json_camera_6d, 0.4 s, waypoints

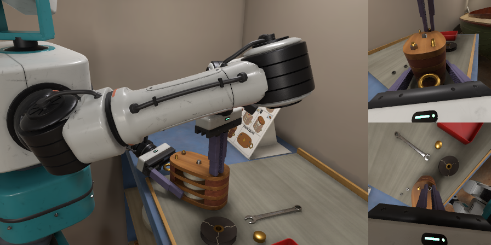R 87 125 808, -1 93 38, -72 26 -65, 12. L 18 188 912, 76 51 -40, -60 30 -74, 98. Base. Camera 552, 1 -93 -38
{"right": {"position": [0.087, 0.125, 0.808], "rotation": [0.696, 0.277, -0.662, -0.718, 0.259, -0.646], "gripper": 0.012}, "left": {"position": [0.018, 0.188, 0.912], "rotation": [0.255, -0.807, -0.533, -0.597, 0.302, -0.743], "gripper": 0.098}, "base": [0.000, 0.000, 0.000]}

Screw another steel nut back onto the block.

{"right": {"position": [0.087, 0.125, 0.808], "rotation": [0.685, 0.282, -0.672, -0.729, 0.255, -0.636], "gripper": 0.022}, "left": {"position": [0.019, 0.188, 0.912], "rotation": [0.259, -0.808, -0.529, -0.594, 0.299, -0.747], "gripper": 0.088}, "base": [0.000, 0.000, 0.000]}
